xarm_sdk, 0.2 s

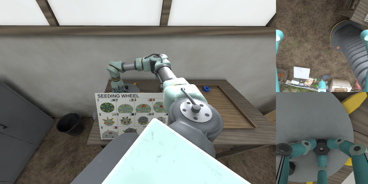R 527 -360 886, 0 0 -100, 84 54 0, 25, tips 0 -20 146, 17 9 146, -19 12 147. L 496 190 1209, 0 0 -100, 0 -100 0, 142, tips 0 82 147, 71 -41 147, -71 -41 147. Base. Head -50 46. Camera 78 -62 1444, 44 -53 -72, -77 -64 0
right.set_servo_cartesian([526.7, -360.0, 886.2, 179.9, 0.3, 122.8])
right.set_gripper_position(149)
right.move_thumb(0.0, -20.3, 146.1)
right.move_index(16.7, 9.1, 145.8)
right.move_middle(-18.6, 11.6, 146.5)
left.set_servo_cartesian([496.0, 190.0, 1209.0, 180.0, 0.0, 0.0])
left.set_gripper_position(850)
left.move_thumb(0.0, 82.0, 146.6)
left.move_index(71.1, -41.1, 146.5)
left.move_middle(-71.1, -41.0, 146.5)
base.move(0.0, 0.0, 0.0)
head.move(-50.0, 46.0)

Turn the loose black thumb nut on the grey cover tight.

right.set_servo_cartesian([526.9, -361.0, 885.7, 179.9, 0.2, 121.8])
right.set_gripper_position(57)
right.move_thumb(0.0, -10.4, 142.1)
right.move_index(4.7, 6.2, 140.8)
right.move_middle(-6.5, 0.6, 140.5)
left.set_servo_cartesian([496.2, 190.0, 1208.8, 180.0, 0.1, 0.0])
base.move(0.1, 0.0, 0.0)
